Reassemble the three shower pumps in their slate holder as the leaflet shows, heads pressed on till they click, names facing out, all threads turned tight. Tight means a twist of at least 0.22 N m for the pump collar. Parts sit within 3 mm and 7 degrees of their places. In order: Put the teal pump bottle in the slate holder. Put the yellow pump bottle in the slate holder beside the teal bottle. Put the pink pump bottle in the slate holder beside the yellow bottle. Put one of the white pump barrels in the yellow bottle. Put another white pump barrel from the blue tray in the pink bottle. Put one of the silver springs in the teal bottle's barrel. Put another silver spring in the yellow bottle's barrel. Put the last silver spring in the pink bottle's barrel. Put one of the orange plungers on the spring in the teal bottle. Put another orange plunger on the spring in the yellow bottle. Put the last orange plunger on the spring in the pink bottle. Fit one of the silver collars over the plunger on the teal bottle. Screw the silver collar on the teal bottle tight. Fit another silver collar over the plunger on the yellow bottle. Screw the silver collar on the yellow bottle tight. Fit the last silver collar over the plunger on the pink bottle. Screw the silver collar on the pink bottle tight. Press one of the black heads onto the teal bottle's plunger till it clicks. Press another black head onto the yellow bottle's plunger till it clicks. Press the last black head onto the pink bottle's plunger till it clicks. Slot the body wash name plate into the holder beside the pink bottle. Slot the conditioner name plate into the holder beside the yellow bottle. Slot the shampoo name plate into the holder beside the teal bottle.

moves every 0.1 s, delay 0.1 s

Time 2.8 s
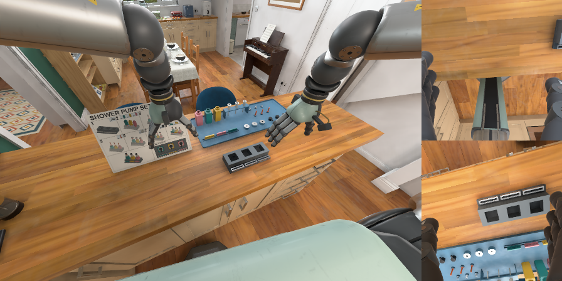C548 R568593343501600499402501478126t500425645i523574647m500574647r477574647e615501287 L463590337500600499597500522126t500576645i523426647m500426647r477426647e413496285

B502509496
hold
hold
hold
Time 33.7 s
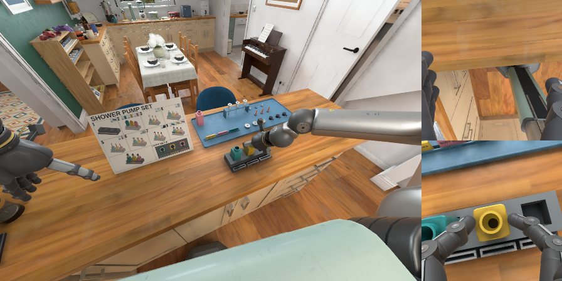C548 R548635368486582556596499527037t500472645i523602629m500526646r477603629e624549302 L397589294500600499597501522126t500576645i523426647m500426647r477426647e362511231

R492480506
R482477515500499500500e483483520
R471484527
R462494538500498499500
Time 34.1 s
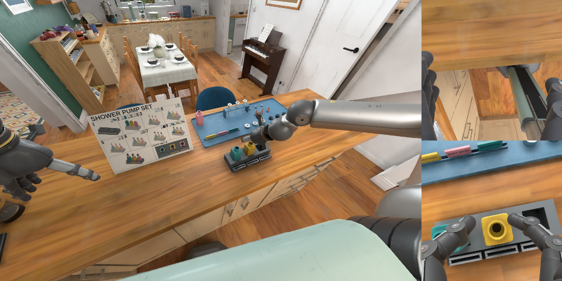C548 R544628372485582556596499527037t500472645i523602629m500527646r477603629e620545306 L397589295499600499597501522126t500576645i523426647m500426647r477426647e361511231

R457500541
R456501541500498500500
R457500541501498500500
R458500540501498500500e450497529
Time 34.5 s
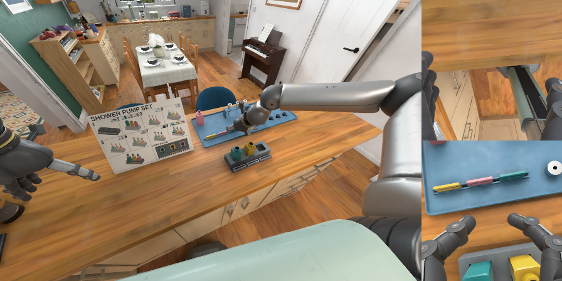C548 R527627389485582555596498529037t500472645i523602629m500527646r477603629e602541322 L398590294500600499597501522126t500576645i523426647m500426647r477426647e362511231

R459500539501498500500
R458500541501498500500
R458501541500498500500
R458501542501498500500
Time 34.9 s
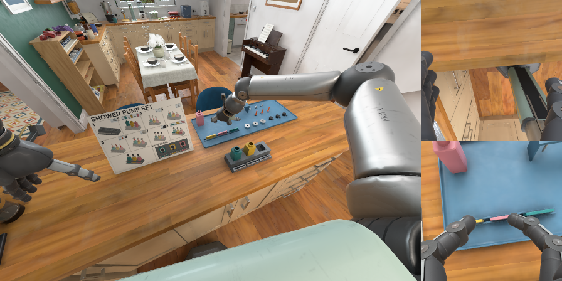C548 R508628407484582555595497532037t500472645i523602629m500527646r477603629e581542333 L398590294500600499597501522126t500576645i523426647m500426647r477426647e362512231

R459501541501498500500
R460500540501498500500
R465500536501498500500
R471501530
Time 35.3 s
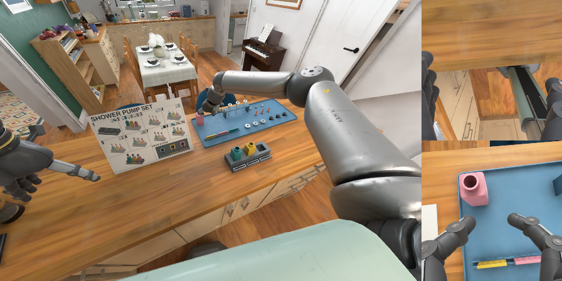C548 R490629425482582554594497535037t500472645i523602629m500527646r477603629e555546338 L398590294500600499597501522126t500576645i523426647m500426647r477426647e362512230

R481500521501499499500
R490499512
R498498505
R502499500501500501500
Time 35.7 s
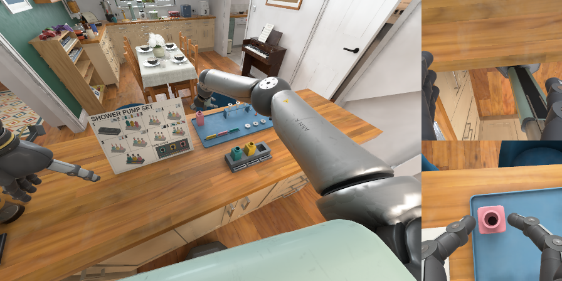C548 R479629435482582554593496537037t500472645i523602629m500527646r477603629e535552336 L398590294500600499597500522126t500576645i523426647m500426647r477426647e363512230

hold
hold
hold
hold
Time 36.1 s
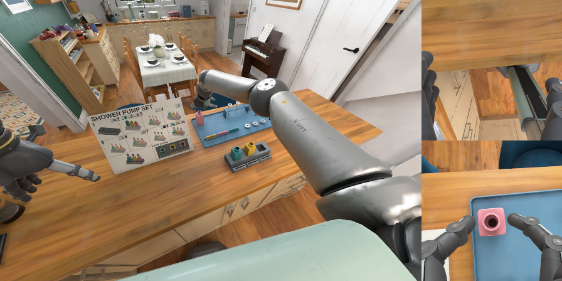C548 R479629436481582554593497537037t500472645i523602629m500527646r477603629e535552336 L398590294500600499598501522126t500576645i523426647m500426647r477426647e362512230

R502499498
hold
hold
hold
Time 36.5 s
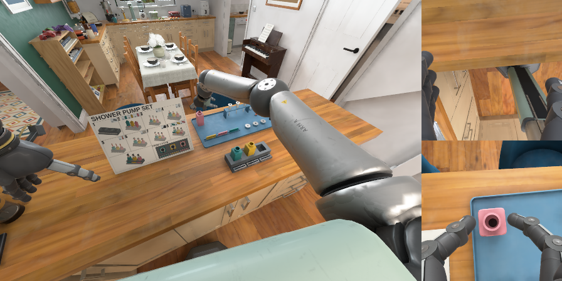C548 R479629436481582554593497537037t500472645i523602629m500527646r477603629e535552336 L398590294500600499597500522126t500576645i523426647m500426647r477426647e362512230

hold
hold
R502503498
R502507498
